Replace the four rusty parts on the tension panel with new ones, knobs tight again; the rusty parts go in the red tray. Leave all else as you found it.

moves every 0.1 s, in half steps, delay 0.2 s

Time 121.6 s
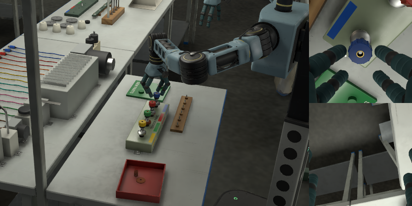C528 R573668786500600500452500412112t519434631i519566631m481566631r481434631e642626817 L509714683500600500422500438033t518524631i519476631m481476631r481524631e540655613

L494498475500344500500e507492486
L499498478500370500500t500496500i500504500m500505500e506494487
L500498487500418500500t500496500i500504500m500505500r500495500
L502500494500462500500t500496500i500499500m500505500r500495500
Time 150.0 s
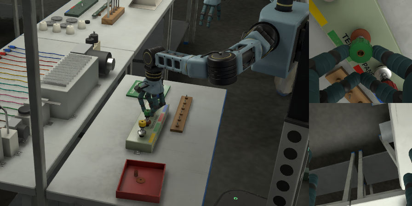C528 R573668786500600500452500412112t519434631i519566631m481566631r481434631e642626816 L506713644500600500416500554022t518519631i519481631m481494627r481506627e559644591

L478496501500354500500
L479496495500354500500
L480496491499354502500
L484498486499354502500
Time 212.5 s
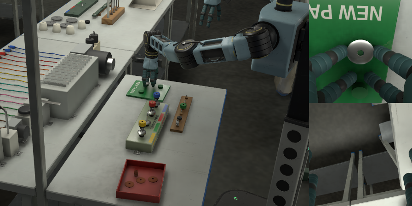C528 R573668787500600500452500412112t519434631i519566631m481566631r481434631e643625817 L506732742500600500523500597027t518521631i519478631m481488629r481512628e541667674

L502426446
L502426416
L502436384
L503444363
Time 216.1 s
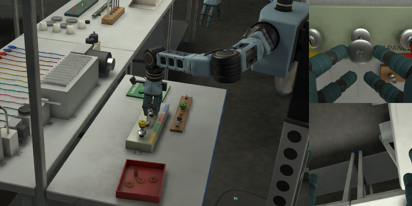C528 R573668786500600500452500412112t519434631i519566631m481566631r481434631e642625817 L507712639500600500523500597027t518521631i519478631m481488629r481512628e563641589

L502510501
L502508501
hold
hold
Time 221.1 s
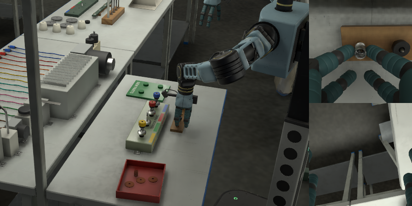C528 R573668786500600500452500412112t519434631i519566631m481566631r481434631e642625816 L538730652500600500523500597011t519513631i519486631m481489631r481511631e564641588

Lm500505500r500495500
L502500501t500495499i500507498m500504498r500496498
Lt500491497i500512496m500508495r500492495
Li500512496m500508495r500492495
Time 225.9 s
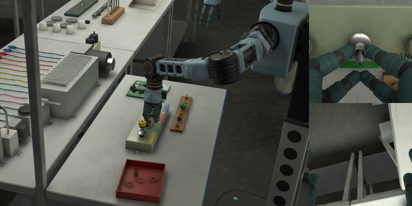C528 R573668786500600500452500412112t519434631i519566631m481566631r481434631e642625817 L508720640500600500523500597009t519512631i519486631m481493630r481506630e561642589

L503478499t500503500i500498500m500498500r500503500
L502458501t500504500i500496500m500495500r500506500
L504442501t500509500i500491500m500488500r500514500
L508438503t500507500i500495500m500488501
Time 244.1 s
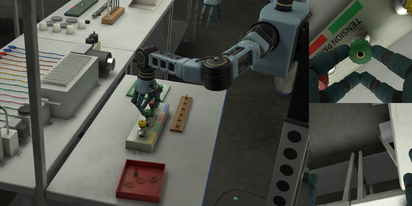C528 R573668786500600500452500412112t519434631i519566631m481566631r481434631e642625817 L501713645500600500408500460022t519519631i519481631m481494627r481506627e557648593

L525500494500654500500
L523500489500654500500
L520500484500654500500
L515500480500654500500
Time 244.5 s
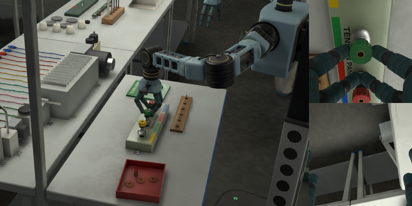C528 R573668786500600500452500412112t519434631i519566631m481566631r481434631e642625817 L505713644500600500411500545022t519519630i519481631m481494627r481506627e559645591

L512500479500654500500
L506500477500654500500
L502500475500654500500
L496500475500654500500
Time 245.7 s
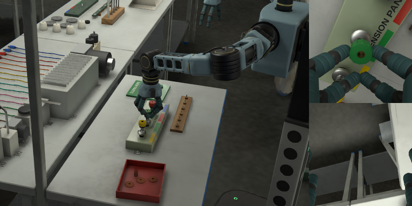C528 R573668786500600500452500412112t519434631i519566631m481566631r481434631e642625817 L503713636500600501600500503022t519519631i519481631m481494627r481506627e561640589

L495500502499550502500t500501500i500499500m500499500r500501500
L507498498498472499500t500503500i500497500m500497500r500503500
L517498495498408499500t500505500i500495500m500495500r500505500
L523498495500366500500t500506500i500495500m500488502r500513502
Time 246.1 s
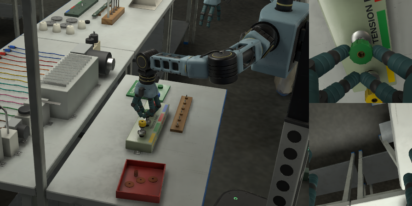C528 R573668786500600500452500412112t519434631i519566631m481566631r481434631e642625817 L501714636500600501588500452025t519521631i519480631m481492627r481507627e560642590

L526496498500350500500t500503500i500497500m500487503r500514503
L528496505500346500500t500499500m500489503r500512503e509488493
L526498509500344500500t500498500m500493502e506498494
L523498514500344500500m500496501r500504501
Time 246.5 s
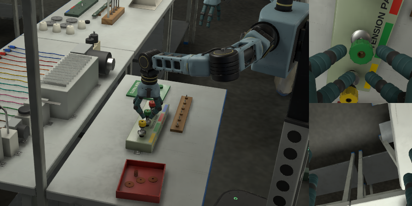C528 R573668786500600500452500412112t519434631i519566631m481566631r481434631e642625817 L503713636500600500599500511035t519526631i519476631m481484629r481516629e562639589

L519498519500344500500m500497501
L514500522500342500500
L509500524500342500500
L502498526500342500500r500501500
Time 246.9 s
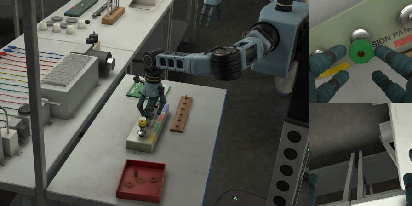C528 R573668786500600500452500412112t519434631i519566631m481566631r481434631e642625816 L507713638500600500545500590033t519524631i519475631m481477631r481523631e562639589

L498498525500344500500
L492498523500344500500
L489498519502344501500
L484498516500344500500
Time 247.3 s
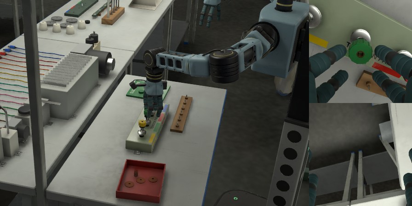C528 R573668786500600500452500412112t519434631i519566631m481566631r481434631e642625816 L507713642500600500458500591033t519524631i519475631m481476631r481524631e560643590

L479500512500342500500
L477498507500342500500
L478500501500344500500
L480498495500344500500
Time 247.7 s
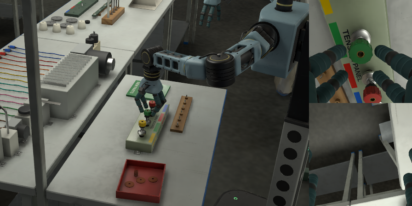C528 R573668786500600500452500412112t519434631i519566631m481566631r481434631e642625817 L504713645500600500403500523033t519524631i519475631m481476631r481524631e558647592

L481498489500344500500
L484498486500344500500
L488500481500344500500
L491500478500344500500
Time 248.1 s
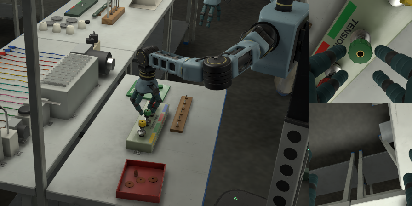C528 R573668786500600500452500412112t519434631i519566631m481566631r481434631e642625817 L500713644500600500421500439033t519524631i519475631m481476631r481524631e557649593

L496498475500342500500t500496500i500506500m500505500r500496500
L502498475500342500500
L508498477500352500500t500496500m500505500r500496500
L508498484500394500500t500496500i500506500m500505500r500496500
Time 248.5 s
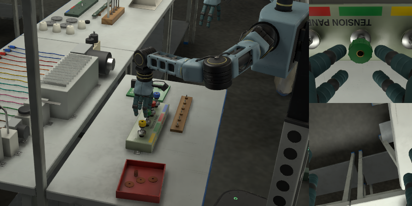C528 R573668786500600500452500412112t519434631i519566631m481566631r481434631e642625817 L498713640500600500499500400029t519522631i519478631m481478631r481523631e558647592

L505498491500442500500t500501500i500501499m500505500r500496500
Lr500496500
Lt500499500i500503499m500501500r500501500
Lt500493498i500511497m500507497r500494498
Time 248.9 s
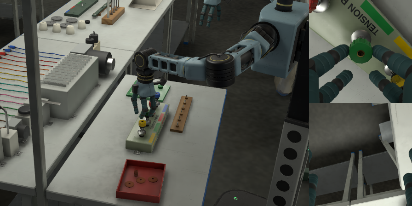C528 R573668786500600500452500412112t519434631i519566631m481566631r481434631e642625817 L499713638500600500553500415026t519521631i519479632m481483631r481518631e559645591

Lt500488497i500518494m500514494r500487495
Lt500486495i500522491m500518492r500482493
L504498499m500513494r500487494
Lt500487495i500522491
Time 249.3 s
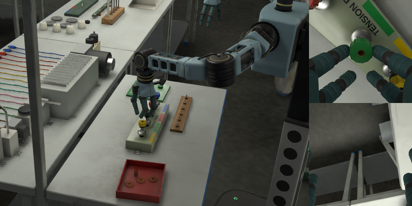C528 R573668786500600500452500412112t519434631i519566631m481566631r481434631e642625817 L499713638500600500554500416023t519520631i519481631m481492628r481511628e559645591

Lm500507497
Lt500487496r500493497
L504496501
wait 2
L501498509500550500500
L499498516500598500500
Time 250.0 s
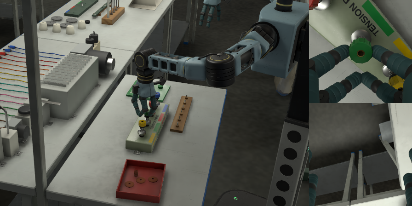C528 R573668786500600500452500412112t519434631i519566631m481566631r481434631e642625817 L499713638500600500554500416022t518519631i519481631m481496627r481508627e559645591

L500498523500638500500
L504498525500652500500
L510498525500656500500
L515498524499658502500
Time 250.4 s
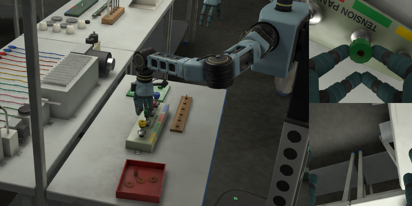C528 R573668786500600500452500412112t519434631i519566631m481566631r481434631e642625817 L498713640500600500504500400022t518519631i519481631m481496627r481508627e558648592

L518498521499658502500
L524498517499658502500
L526498511500656500500
L528498505500656500500
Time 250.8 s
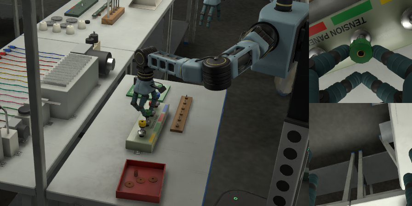C528 R573668786500600500452500412112t519434631i519566631m481566631r481434631e642625817 L500713644500600500424500435022t518519631i519481631m481496627r481508627e557649593

L527498501500656500500
L527498495500656500500
L527498490500656500500
L522498484500656500500
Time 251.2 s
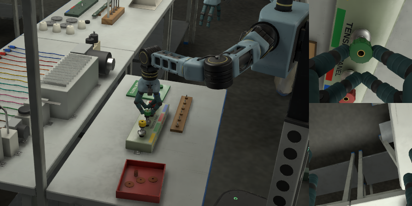C528 R573668786500600500452500412112t519434631i519566631m481566631r481434631e642625817 L504713645500600500402500518022t519519631i519481631m481496627r481507627e559646591

L519498481499658502500
L514498477499658502500
L509498475499656502500
L502498475500656500500
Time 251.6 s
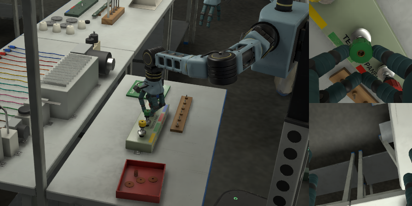C528 R573668786500600500452500412112t519434631i519566631m481566631r481434631e642625817 L508714643500600500453500588022t519519631i519482631m481496627r481507627e561641590

L498498476500656500500
L493498478500656500500
L488498481500658500500
L484498486499658502500
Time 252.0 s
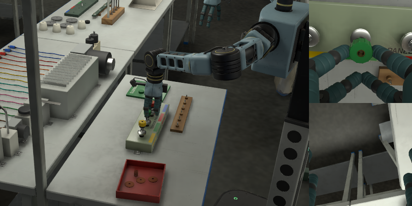C528 R573668786500600500452500412112t519434631i519566631m481566631r481434631e642625817 L508714638500600500539500592022t519519631i519482631m481496627r481507627e563638589

L482498490499658502500
L480498495499656502500
L478498501500656500500
L481498506500648500500t500490497i500517494m500505498r500494498
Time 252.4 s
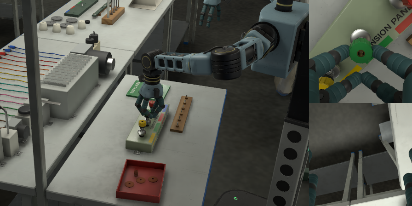C528 R573668786500600500452500412112t519434631i519566631m481566631r481434631e642625817 L505714636500600500593500537022t519519631i519481631m481496627r481507627e562638589

L487498506500608500500t500497499i500506498m500502499r500498499
L496498505499552502500t500501500i500499500m500499500r500501500
L508498501499474502500t500503500i500497500m500497500r500503500
L518498498500410500500t500505500i500495500m500495500r500505500
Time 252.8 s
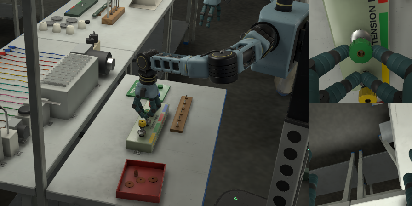C528 R573668786500600500452500412112t519434631i519566631m481566631r481434631e642625817 L501714636500600501589500454023t519520631i519480631m481495627r481508627e560642590

L525498496500366500500t500506500i500494500m500486502r500511502
L527498501500350500500t500503500i500496500m500485503r500512503
L526498505500344500500i500499500m500487503r500510503
L526498511500344500500t500499500m500492502r500507502e506498496
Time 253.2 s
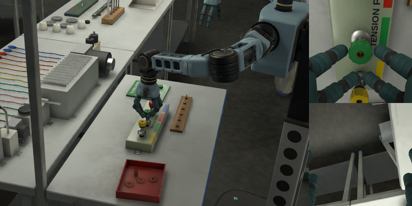C528 R573668786500600500452500412112t519434631i519566631m481566631r481434631e642625817 L503714636500600500600500500034t519525631i519475631m481487628r481515628e562639589

L523498514500344500500
L519498519500344500500m500497501
L514498522500342500500
L509500524502342501500r500501500
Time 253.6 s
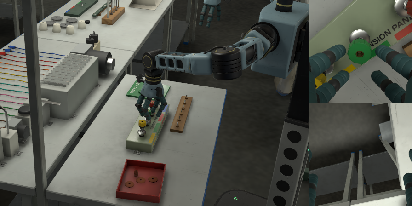C528 R573668786500600500452500412112t519434631i519566631m481566631r481434631e642626816 L507714638500600500563500578034t519525631i519475631m481477631r481523631e563639589

L502500524502342501500
L496498524502344501500
L492498523500344500500
L487498519500344500500
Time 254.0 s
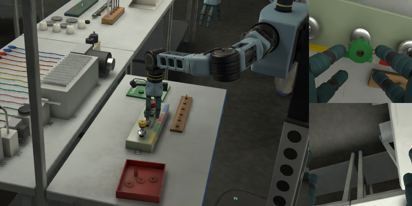C528 R573668786500600500452500412112t519434631i519566631m481566631r481434631e642626816 L508714641500600500478500598034t519525631i519475631m481476631r481524631e561641589

L484498516500344500500
L481498512500344500500e483524511
L479500505500342500500
L478498501500342500500
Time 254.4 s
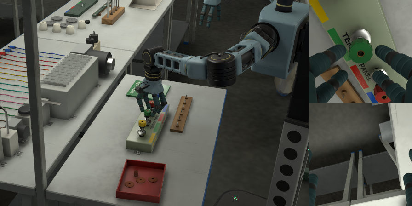C528 R573668786500600500452500412112t519434631i519566631m481566631r481434631e642626816 L505713645500600500410500544034t519525631i519475631m481476631r481524631e559646591

L479500495500344500500
L481498489500344500500
L484498486500344500500
L488498481500344500500
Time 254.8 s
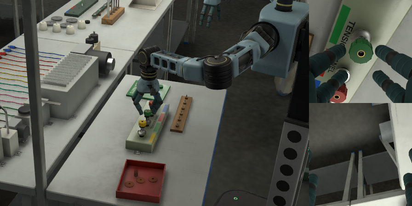C528 R573668786500600500452500412112t519434631i519566631m481566631r481434631e642625817 L501714645500600500410500457034t519525631i519475631m481476631r481524631e557648593

L493498478500344500500
L496498475500344500500t500495500i500506500m500505500r500495500
L502498475499342502500
L506498477500352500500t500495500i500506500m500505500
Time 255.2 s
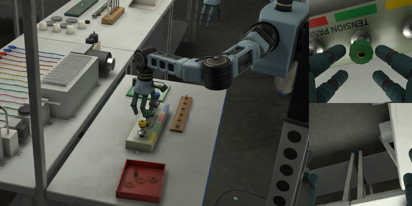C528 R573668786500600500452500412112t519434631i519566631m481566631r481434631e642625817 L499714641500600500477500403034t519525631i519475631m481476631r481524631e557648593

L508498484500394500500t500495500i500506500m500505500r500495500
L507498492500442500500t500501500i500501499m500505500r500495500
Lt500498499i500505498m500503499r500498499
Lt500493498i500513496m500509497r500492497
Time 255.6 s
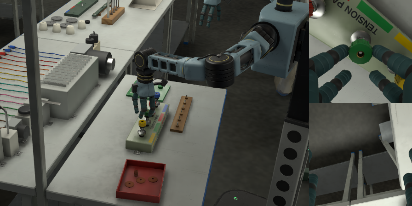C528 R573668786500600500452500412112t519434631i519566631m481566631r481434631e642625817 L499713638500600500550500413024t519520631i519480632m481482631r481518631e559645591

Lt500487496i500520493m500515494r500486494
Lt500486495i500521492m500516493r500484493
L499498504500524500500t500486495i500522491m500512494
L497500509500568500500m500507497r500493497
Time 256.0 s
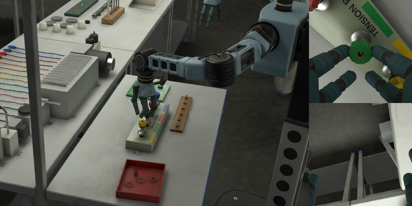C528 R573668786500600500452500412112t519434631i519566631m481566631r481434631e642625817 L499714638500600500554500416022t519519631i519481631m481492628r481509628e559645591

L494500517500610500500
L497500520500634500500
L502500524500642500500
L507500522500644500500
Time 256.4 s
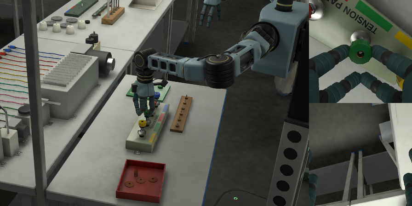C528 R573668786500600500452500412112t519434631i519566631m481566631r481434631e642625817 L499714640500600500518500402021t519519631i519481631m481494627r481506627e558648592

L512500521500646500500
L517498519502646501500
L520498515502646501500
L523498512502646501500
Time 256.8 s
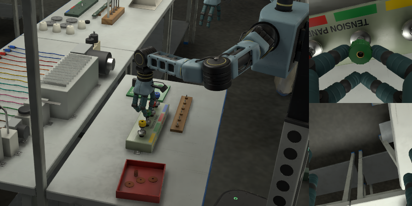C528 R573668786500600500452500412112t519434631i519566631m481566631r481434631e642625816 L500714643500600500440500420021t519519631i519481631m481494627r481507627e557649593

L525500509499646502500
L527500503499646502500
L526500498500644500500
L525500494500644500500
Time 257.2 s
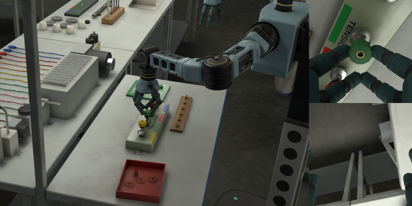C528 R573668786500600500452500412112t519434631i519566631m481566631r481434631e642625817 L503714645500600500400500491021t519519631i519481631m481494627r481507627e558647592

L523500489500644500500
L520498486500646500500
L517498483500646500500
L514500479500646500500
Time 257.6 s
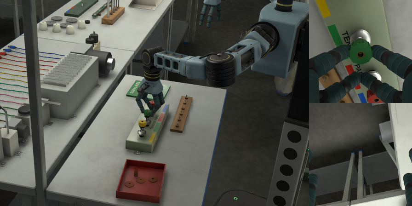C528 R573668786500600500452500412112t519434631i519566631m481566631r481434631e642625817 L506714644500600500426500568021t519519631i519481631m481494627r481507627e560643590

L508500477500646500500
L503500478500646500500
L497498478500646500500
L493498478500646500500
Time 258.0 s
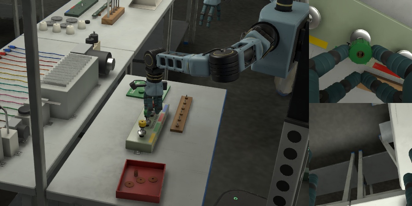C528 R573668786500600500452500412112t519434631i519566631m481566631r481434631e642625817 L508714640500600500501500600021t519518631i519481631m481494627r481507627e562639589

L490500482500646500500
L486500485499644502500
L483500488499644502500
L482500492499646502500
